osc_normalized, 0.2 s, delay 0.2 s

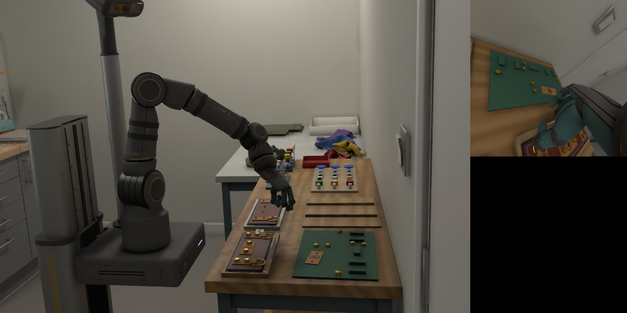R 429 58 87, 4 2 -100, 61 -79 1, 23, tips 13 15 91, 14 63 92, 5 37 62. Base. Camera 585 -1309 546, -19 96 -22, 98 19 -6

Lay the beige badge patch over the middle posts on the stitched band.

[0.099, -0.143, -0.001, -0.004, 0.012, 0.208, 0.44, 0.000, 0.000, 0.000, 0.000, 0.000, 0.000, 0.000, 0.000, 0.000, 0.000, 0.000, 0.000]
